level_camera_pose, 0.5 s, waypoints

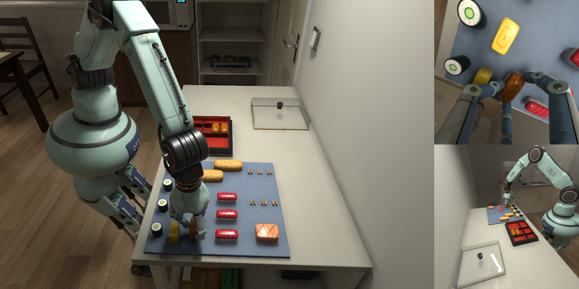R -66 596 423, 0 100 0, 100 0 -3, 46, tips 0 -13 147, 35 21 147, -34 20 147. Base. Camera 641, 0 62 79, 100 0 0
R484649356500600500600500497046t500500500i500500500m500500500 B500500500

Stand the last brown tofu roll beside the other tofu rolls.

R484640361500600500600500497032t500503499i497499500m503498499
